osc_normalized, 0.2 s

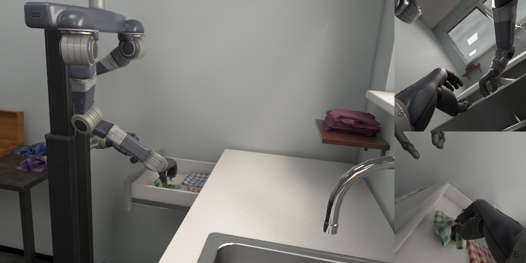R 269 143 837, 0 42 -91, 0 91 42, 0, tips 17 38 124, 22 53 126, 4 51 125, -12 47 121, -28 49 109. L 90 184 932, 88 -3 -47, -47 2 -88, 41, tips 15 -19 124, 21 -75 125, 4 -75 125, -13 -76 122, -27 -77 109. Base. Camera 749 -1254 1442, -23 94 -25, 97 25 5

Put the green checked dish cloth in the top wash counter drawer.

[0.001, -0.064, -0.044, -0.047, -0.002, -0.002, 1.00, 0.000, 0.000, 0.000, 0.000, 0.000, 0.000, 0.000, 0.000, 0.000, 0.000, 0.000, 0.000, 0.000, 0.000, 0.000, 0.000, 0.000, 0.000, 0.000, 0.000, 0.000, 0.14, 0.000, 0.000, 0.000, 0.000, 0.000, 0.000, 0.000, 0.000, 0.000, 0.000, 0.000, 0.000, 0.000, 0.000, 0.000, 0.000, 0.000, 0.000]
